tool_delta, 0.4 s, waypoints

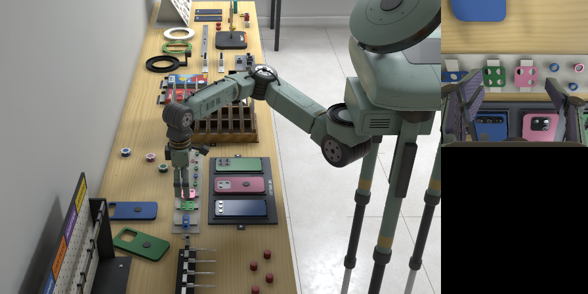R -124 1050 1370, 2 100 0, 0 0 100, 87. Base. Camera 1120, 0 55 83, 100 1 0

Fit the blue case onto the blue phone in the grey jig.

R662447513500502500500 B500500500
